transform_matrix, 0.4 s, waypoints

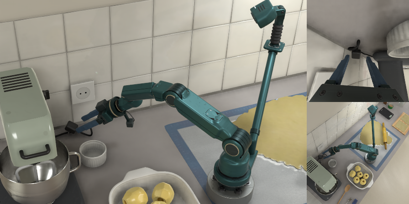R 551 -35 58, 78 17 -61, -22 98 -1, 54. Camera -202 1139 1210, 30 -73 -61, -92 -40 2
matrix: -0.590 -0.222 0.777 0.551 -0.140 0.975 0.172 -0.035 -0.795 -0.007 -0.606 0.058; gripper: 0.054

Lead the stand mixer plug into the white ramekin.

matrix: -0.562 -0.218 0.798 0.593 -0.134 0.976 0.172 -0.030 -0.816 -0.011 -0.578 0.028
